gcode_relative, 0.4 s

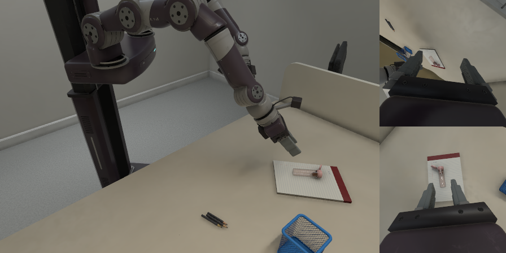R 675 -370 131, 66 -4 -75, -1 -100 4, 40. L 556 -107 158, 21 -55 -81, 55 75 -37, 94. Camera 450 -977 604, -12 82 -56, 99 12 -3

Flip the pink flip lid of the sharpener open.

T1 G91 G1 X-0.8 Y1.0 Z0.9
T2 G91 G1 X0.0 Y0.1 Z0.0
